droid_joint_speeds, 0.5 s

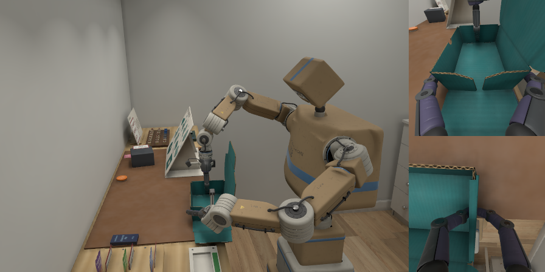R joints 117 2 -129 78 -55 33 -100, 458 -117 33, 0 4 -100, -3 -100 -4, 3, tips 0 -14 144, 0 5 144. L joints 68 37 -69 75 -52 35 130, 464 91 47, -1 -91 -41, -100 1 0, 126, tips 0 91 135, 0 -81 144. Torso joints 463. Base. Camera 560 1185 693, -7 -95 -30, -100 8 -3

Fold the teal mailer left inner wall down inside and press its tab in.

[-0.02, 0.00, -0.01, 0.00, 0.01, -0.02, 0.00, 1.00, 0.000, 0.000, 0.000, 0.000, 0.000, 0.000, 0.00, -0.01, 0.00, -0.01, 0.00, 0.00, 0.00, 0.00, 0.000, 0.000, 0.000, 0.000, 0.004, 0.004, -0.001, 0.000, 0.000, 0.000]
